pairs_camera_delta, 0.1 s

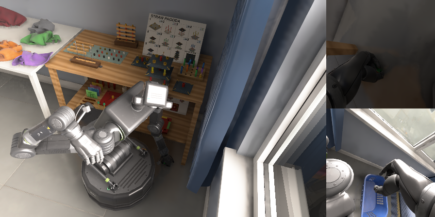R -284 206 984, -8 71 70, 87 39 -30, 23, tips 15 20 125, 15 73 125, 7 44 74, -10 40 66, -22 39 59. L 2 466 2026, -40 39 83, -83 -54 -15, 0, tips 12 -40 123, 18 -64 108, 6 -43 74, -10 -40 67, -34 -116 93. Base. Camera 1757, 8 -71 -70

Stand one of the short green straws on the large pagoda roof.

R: position x=+0 y=+0 z=+0 thumb thumb_x=+0 thumb_y=+0 thumb_z=+0 index index_x=+0 index_y=+0 index_z=+0 middle middle_x=+0 middle_y=+0 middle_z=+0 ring ring_x=+0 ring_y=+0 ring_z=+0 little little_x=+0 little_y=+0 little_z=+0 | L: position x=+1 y=+1 z=+1 grip=+1 thumb thumb_x=+0 thumb_y=-1 thumb_z=+0 index index_x=+0 index_y=+0 index_z=+0 middle middle_x=+0 middle_y=+0 middle_z=+0 ring ring_x=+0 ring_y=-1 ring_z=-1 little little_x=-1 little_y=-1 little_z=-1 | base forward=+0 left=+0 turn_left=+0.0
